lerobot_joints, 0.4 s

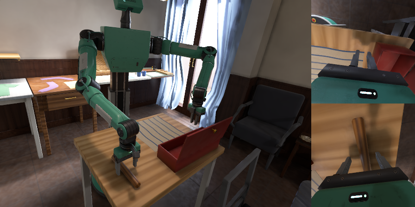R joints 56 8 -54 38 -133 80 7, 751 -162 29, -1 0 -100, 28 -96 0, 78. L joints 89 52 -124 97 -97 55 -29, 555 351 92, 1 0 -100, 97 24 1, 24. Torso joints 821. Base. Camera 1326 -336 605, -83 42 -38, 41 91 9
{"right_j1.pos": 56.3, "right_j2.pos": 8.0, "right_j3.pos": -54.3, "right_j4.pos": 37.6, "right_j5.pos": -132.7, "right_j6.pos": 79.8, "right_j7.pos": 6.7, "right_grip.pos": 71, "left_j1.pos": 88.7, "left_j2.pos": 52.5, "left_j3.pos": -123.8, "left_j4.pos": 97.3, "left_j5.pos": -96.8, "left_j6.pos": 55.4, "left_j7.pos": -28.6, "left_grip.pos": 22, "t1.pos": 821.1, "forward.pos": 0.0, "left.pos": 0.0, "turn_left.pos": 0.0}

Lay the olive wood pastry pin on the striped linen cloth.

{"right_j1.pos": 56.6, "right_j2.pos": 5.2, "right_j3.pos": -54.7, "right_j4.pos": 29.5, "right_j5.pos": -132.5, "right_j6.pos": 75.0, "right_j7.pos": 3.6, "right_grip.pos": 71, "left_j1.pos": 88.5, "left_j2.pos": 52.1, "left_j3.pos": -123.7, "left_j4.pos": 96.7, "left_j5.pos": -96.4, "left_j6.pos": 55.5, "left_j7.pos": -29.0, "left_grip.pos": 22, "t1.pos": 821.0, "forward.pos": 0.0, "left.pos": 0.0, "turn_left.pos": 0.0}
